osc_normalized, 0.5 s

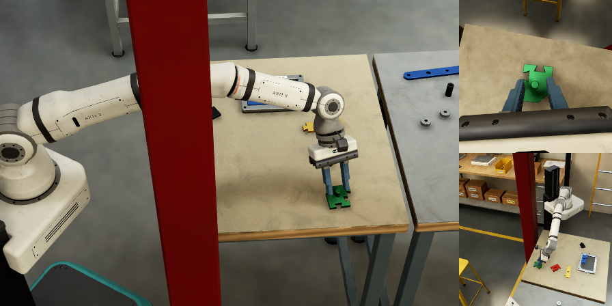R 440 -669 38, -30 -36 -89, -76 65 -1, 34. Base. Camera -725 -1061 1517, 57 34 -75, 50 -86 -2

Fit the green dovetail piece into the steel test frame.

[-0.009, -0.008, -0.046, 0.011, -0.008, 0.000, 1.00, 0.000, 0.000, 0.000]
